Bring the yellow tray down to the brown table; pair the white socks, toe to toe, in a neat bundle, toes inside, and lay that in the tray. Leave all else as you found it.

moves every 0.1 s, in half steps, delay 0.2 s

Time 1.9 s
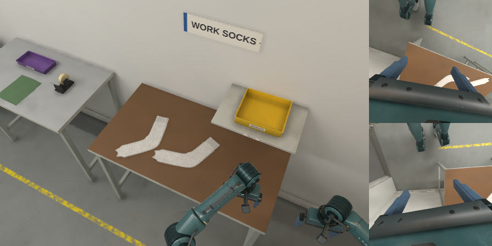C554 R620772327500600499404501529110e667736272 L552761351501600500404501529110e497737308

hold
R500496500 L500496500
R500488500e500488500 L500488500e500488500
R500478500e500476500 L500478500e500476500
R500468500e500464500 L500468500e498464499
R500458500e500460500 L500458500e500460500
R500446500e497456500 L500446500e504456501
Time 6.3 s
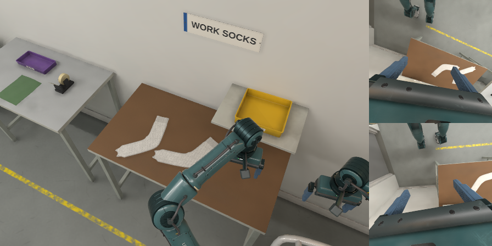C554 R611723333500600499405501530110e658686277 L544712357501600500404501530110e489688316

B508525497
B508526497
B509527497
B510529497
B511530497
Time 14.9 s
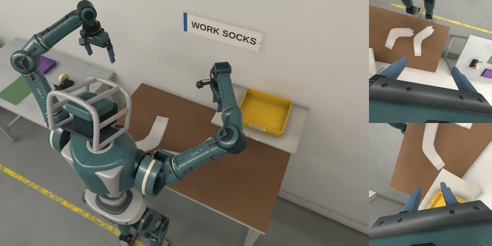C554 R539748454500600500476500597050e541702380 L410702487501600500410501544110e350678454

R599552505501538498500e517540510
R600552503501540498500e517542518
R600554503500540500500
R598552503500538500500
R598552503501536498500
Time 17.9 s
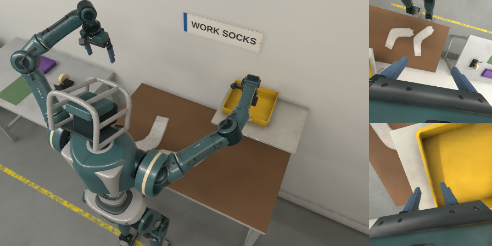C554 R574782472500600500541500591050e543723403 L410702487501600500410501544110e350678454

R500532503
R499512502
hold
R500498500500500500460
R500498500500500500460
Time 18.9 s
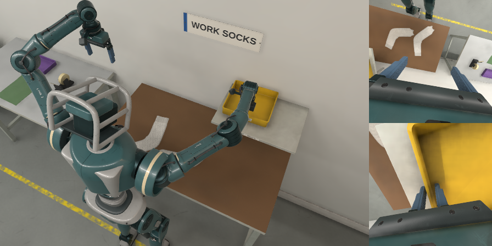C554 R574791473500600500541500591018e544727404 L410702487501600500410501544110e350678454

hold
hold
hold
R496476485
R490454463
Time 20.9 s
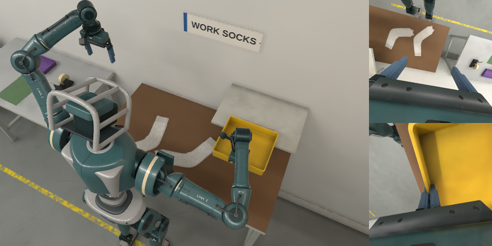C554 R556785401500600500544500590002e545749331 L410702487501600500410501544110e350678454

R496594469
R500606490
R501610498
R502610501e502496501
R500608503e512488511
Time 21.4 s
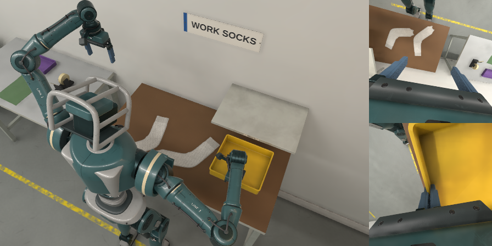C554 R553808390499600499544501590002e534755317 L410702487501600500410501544110e350678454

R500608503e523472522
R502608501e534462535
R502598501e540466550
R500588503e537478553
R500574503e533490550
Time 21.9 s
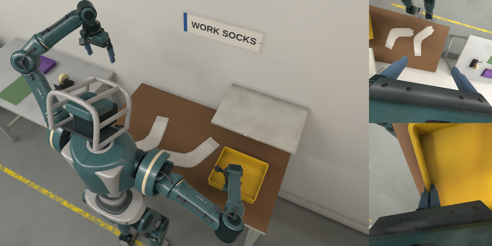C554 R553837389499600499544501590002e539749322 L410702487501600500410501544110e350678454

R500562503e525498546
R500536503
hold
hold
hold
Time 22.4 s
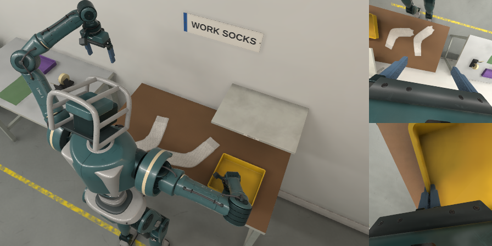C554 R553852390499600499544501590002e547746335 L410702487501600500410501544110e350678454

R500500500
R500504500
R500508500501500498500
R500510500
R500512500
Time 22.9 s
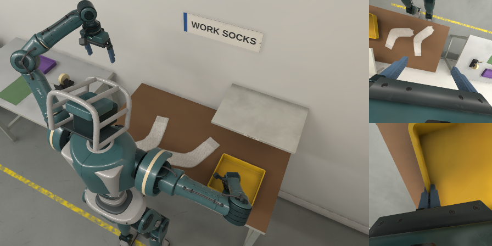C554 R553853390500600499544501590002e547746335 L410702487501600500410501544110e350678454

R502510501
R500510500
R500510500
R500512500
R501496498
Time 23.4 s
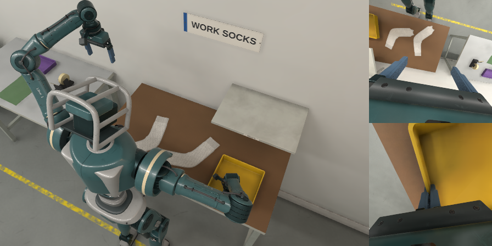C554 R553856390499600500544500590002e548747338 L410702487501600500410501544110e350678454

hold
hold
hold
hold
hold
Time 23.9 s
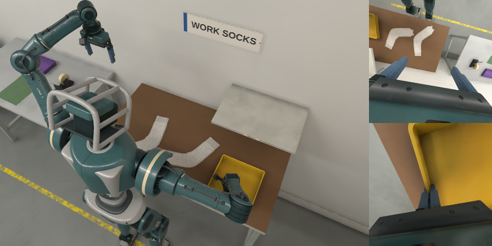C554 R553856390500600500544500590002e548747337 L410702487501600500410501544110e350678454

R502500501502500501533 L509526494500516500460e492516521
L517552490500532500460e485532544
L521564488500538500460e484538548
R499494502 L521562488500538500464
R500470500 L522562487500538500500
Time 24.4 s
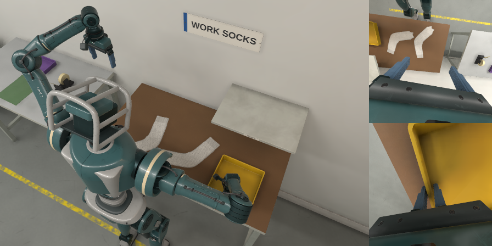C554 R553856390499600500544500590021e548747337 L413709485501600500417501556096e348681458

R500442500 L522562487500538500500
R496430512501494496500 L521562486501538498500
R491434528500488493500 L521562486501538498500
R486458552500478487500 L521562488500538500500e504514518
R483484572500470483500 L523562490500538500500e508512519
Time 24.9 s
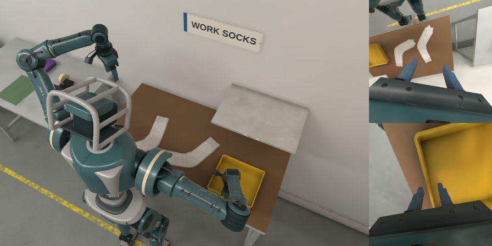C554 R552844392501600501541498591035e545745331 L418725482501600501442500581064e346688466

R480498583503466482500 L524562488500538500500e510514520
R479500582503466482500 L522562487500538500500e510516523
R477500580503466482500 L521562486500538500500e513516522
R479500582503466482500 L522562487498538499500e516518522
R479500582503466482500 L521562488500538500500e518518523
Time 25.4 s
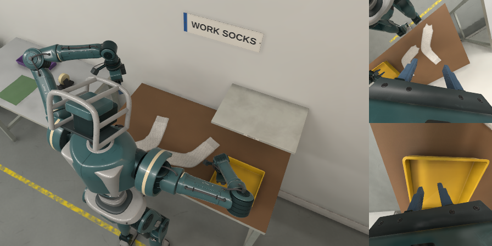C554 R548840411516599505514493599035e550746343 L424742478501600501473500596064e349692472

R477500583504466481500 L521560488500538500500e520518523
R477498583504466481500 L522560487500538500500e522518524
R479498582503466482500 L522562487500538500500e525520524
R479498582503468482500 L522562487501538498500e526518522
R477500583502466481500e493516575 L521564486500538500500e528520523
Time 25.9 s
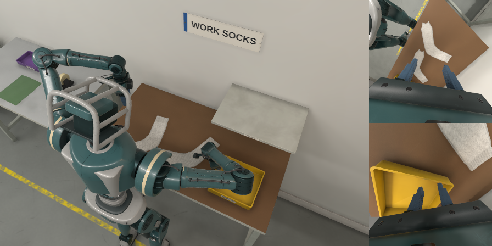C554 R542840432529595515482490598035e554748364 L430758475501600500508500600064e354696478

R477498583503466480500 L520562487500538500500e530522523
R477498583504466481500 L522562487500538500500e533524522
R476498582503466482500 L522562487500536497500e534524521
R476498582503466482500 L522562487500536500500
R475498584503466482500 L521562488500538500500
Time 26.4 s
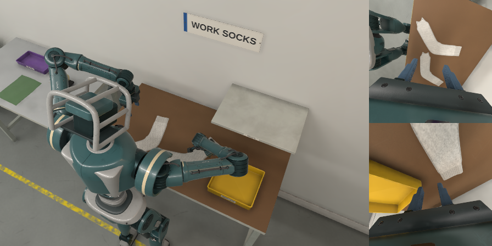C554 R537840454538588527452494587035e552752384 L436775471501600500541499591064e362702484

R478498576503468482500 L521562488500538500500
R486498549503480490500 L522562487501538498500
L522560487501538498500e540526513
R499500502 L522560487500538500500e542526511
L522560487500538500500e542530511
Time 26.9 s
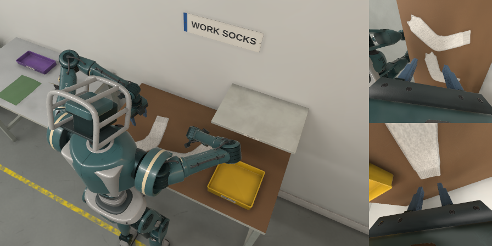C554 R532839471541583539432500573035e547753399 L442791468502600500570499572064e372710489

L522562487500538500500e542536511
L522562487501538498500e540536510
L522562487501538498500e542536507
L522562487500538500500e541536506
L522562487500536500500e539542504
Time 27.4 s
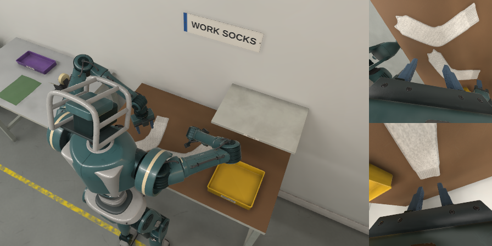C554 R532839471541583539432499573035e547753399 L448808465502600500590498543064e384718492

L522562487500536500500e539538502
L522560487500538500500
L522562487501538498500
L522562487501538498500
L521562488500538500500
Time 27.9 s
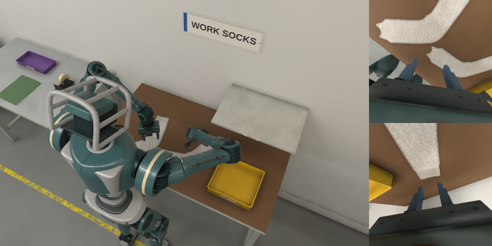C554 R532839471541583539432499573035e547753399 L453824461502600499599498510064e395728492

L521560488500538500500
L520556487501536498500
L512536491501522498500
L505512496e511502496
hold
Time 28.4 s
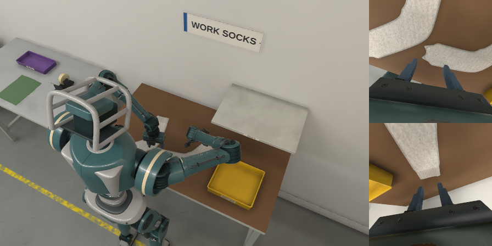C554 R532839471541583539432499573035e547753399 L459840458502600499597498477064e405740490

R500500500 L502500501
hold
R503504502 L499504502
R511522508 L499522502
R518544516 L500542503
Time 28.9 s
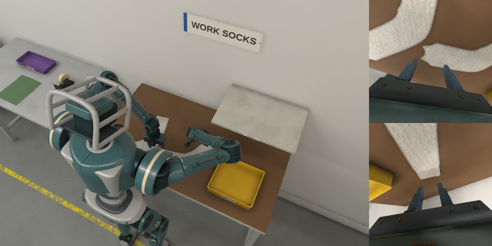C554 R532840471541583539432499573035e547753399 L459840457502600500597498476064e406741490

R522556521498498499500 L502554501
R522554521 L502556501
R520552520 L502556501
R518548519 L500552503
R513532512 L500536503
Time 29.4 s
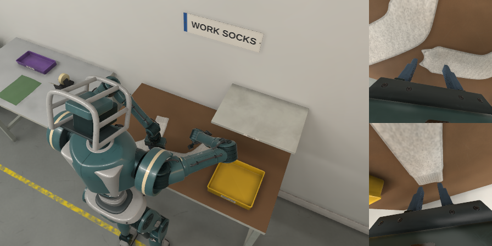C554 R537851476541583539431500572035e544758403 L459852458502600499597498476064e408749489

R506514505 L500518500
R502504501 L501506498500500500500
R502504501 L500506497
R502506504 L500506500
L500506500
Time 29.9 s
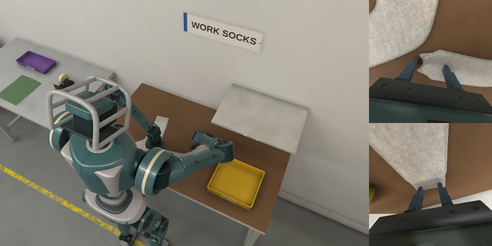C554 R539857478541583539431500572035e542763406 L459859458502600499597498476064e409755487

R502502501
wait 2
R500500500
hold
R502502501
R502504501 L500504500
R502506501 L500506500
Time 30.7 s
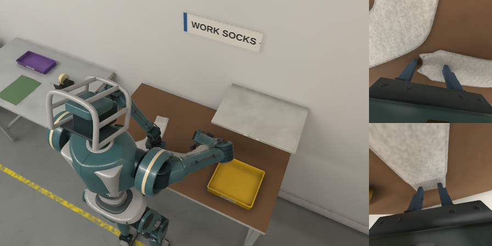C554 R540858479541583539431500572035e542763406 L459860458502600499597498476064e409755487

R502506504
hold
R502506501
hold
R503506500500500500490 L500506500499500502460
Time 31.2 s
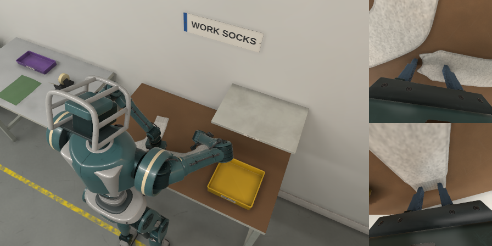C554 R540859479541582539431500572035e541764406 L459860458503600499597497476064e409756487

R503506500500500500490 L506506499499500502460
R503508500500500500490 L511506498500500503460
R500508500499500502490 L514506498500500503490
R500508500499500502490 L515506496500500503490
R500508500499500502492 L515506496500500503490
R501508498500500500494 L518506496500500503490
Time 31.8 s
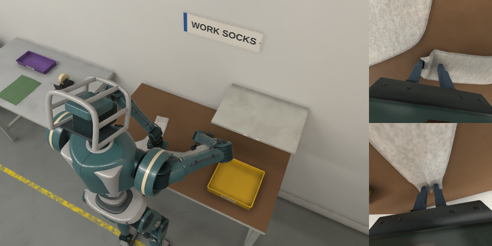C554 R540859479541582539431500572016e541764406 L462860457503600499597497476036e410756486

L515506496500500503490
L515508496500498500490
L510506497500498500490
L503506500499500502491
L501506498499500502491
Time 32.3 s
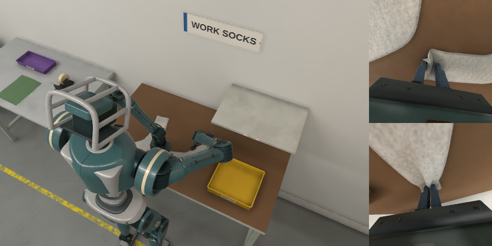C554 R540859480542582540431500572005e541764406 L466860456503600499597497476018e413757484

L497506500502500501495
hold
L499506502499500502500
hold
hold
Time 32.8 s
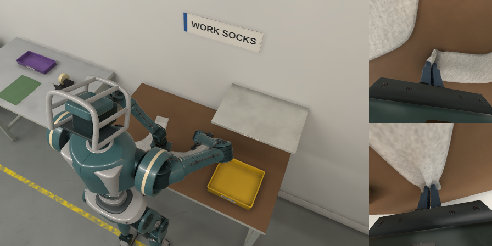C554 R540859480542582540431500572005e541764406 L467860456503600500597497476003e414757484

R477470508499496502500 L477468498500496500490
R451430516499490502500 L455428496500490500500
R432406524500488500495 L445408496501488498500
R426410522500488500500 L440412493501488498500
R419422524500486500500e499478512 L439422491498486499500e448434523
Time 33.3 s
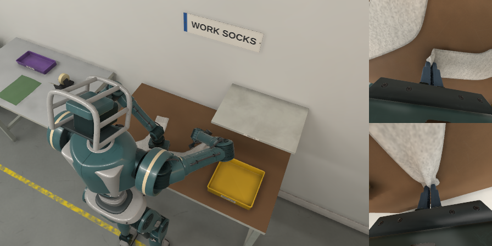C554 R536852481540582541429500570004e542760407 L463853456503600499598497479003e410752487

R416430525500486500500e486466532 L436428492498484499500
R412434527500486500500 L433434492501484498500
R410434530500484500500 L432438491501484498500
R402450531500480500500 L434450488500480497500
R398462536500474500500 L438462483500474497500
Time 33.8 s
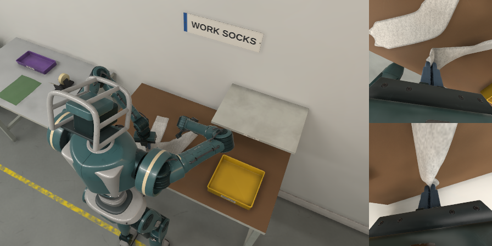C554 R514831488535582545421500561002e540750413 L446832454505600500600495491003e395735493

R394480541500470500500 L442480481500470497500
R395496543500468500500 L446496482499470494500
R402516547500472500500 L450514493499472494500
R416530552502478501500 L455530506500476497500
R432544554500484503500 L462544521500484497500e436552505
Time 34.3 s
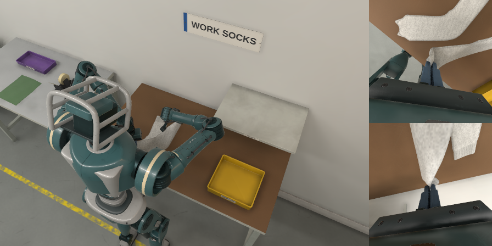C554 R488823497523582552409500541002e529748426 L430824450508600502599491514003e380731496

R447554553500488500500 L469554532501490498500
R457560550500490500500 L470558537500492500500
R462560547 L472558537500494500500e415580486
R468560543502496501500 L472558534501494498500e402594477
R469562542500496500500 L468560533e426570475
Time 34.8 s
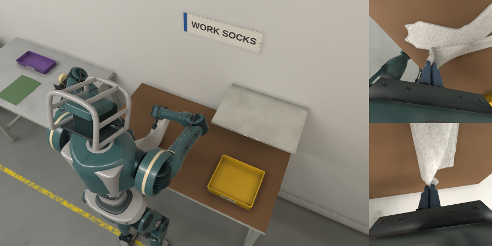C554 R470835511516583554404500527002e513757436 L420835455510599503595490528003e367742496

R476560535500496500500 L476556529501498498500e451546478
R484558528 L480556523e464540481
R489554522 L482554517500498500500
R490552517500500500540 L485550514500498500540
R494538511500500500540 L488530506500500500540
